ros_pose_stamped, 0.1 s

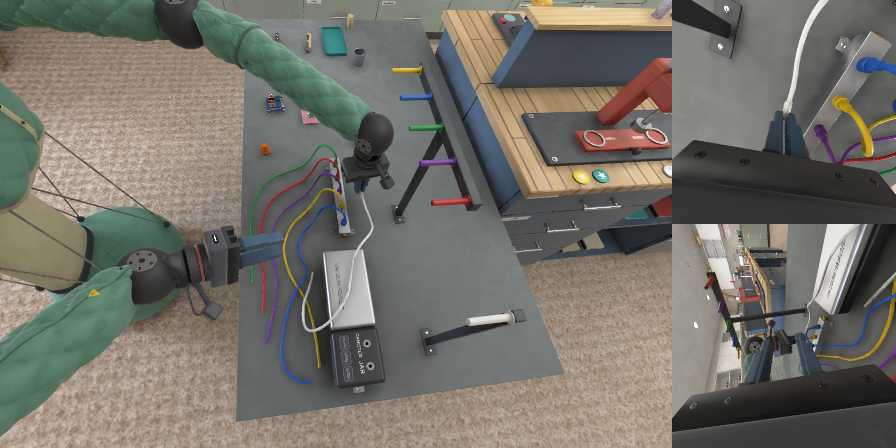R 737 -410 212, 94 20 -29, -24 -22 -94, 33. L 979 -206 48, 0 0 -100, -100 -9 0, 5. Camera 764 -639 742, 16 43 -89, 97 -21 8
right_pose: {position: {x: 0.7375, y: -0.4096, z: 0.2123}, orientation: {x: -0.663, y: 0.453, z: -0.413, w: 0.430}}
right_gripper: {position: 0.0327}
left_pose: {position: {x: 0.9790, y: -0.2059, z: 0.0478}, orientation: {x: -0.740, y: 0.673, z: 0.000, w: 0.001}}
left_gripper: {position: 0.0050}

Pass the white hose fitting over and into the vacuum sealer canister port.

right_pose: {position: {x: 0.7441, y: -0.4024, z: 0.2098}, orientation: {x: -0.671, y: 0.432, z: -0.417, w: 0.434}}
left_pose: {position: {x: 0.9745, y: -0.2166, z: 0.0708}, orientation: {x: -0.734, y: 0.679, z: -0.006, w: -0.010}}
left_gripper: {position: 0.0004}
